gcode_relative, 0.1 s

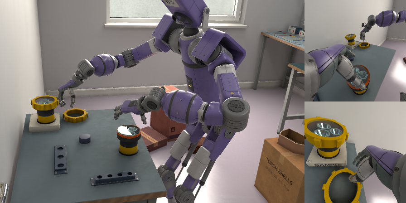R 572 -344 67, 9 19 -98, 79 -61 -5, 38, tips 15 16 124, 21 69 125, 4 69 125, -13 69 122. L 385 96 168, -21 -42 -88, -72 68 -15, 96, tips 15 12 123, 21 -102 126, 4 -107 125, -12 -107 122. Base. Camera 880 1245 794, -42 -82 -40, -90 43 6

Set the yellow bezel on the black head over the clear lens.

T1 G91 G1 X0.0 Y0.0 Z0.0 A0.0 B0.0 C0.0 S28.9
T1 M100 (middle) -1.0 1.6 0.0
T2 G91 G1 X-2.1 Y4.2 Z2.8 A-2.6 B1.0 C3.6 S95.8
